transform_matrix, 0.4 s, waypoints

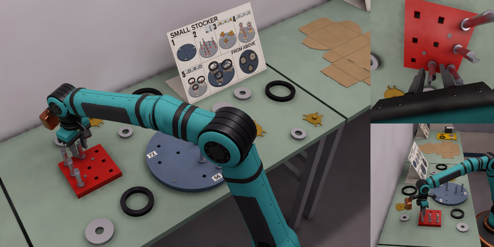R 590 572 867, 0 0 -100, -71 71 0, 36. Camera -428 429 1899, 70 -16 -69, -24 -97 -2
matrix: -0.708 -0.706 -0.002 0.590 -0.706 0.708 -0.002 0.572 0.003 0.000 -1.000 0.867; gripper: 0.036

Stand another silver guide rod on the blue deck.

matrix: -0.708 -0.706 0.001 0.589 -0.706 0.708 -0.001 0.571 0.000 -0.001 -1.000 0.867; gripper: 0.000
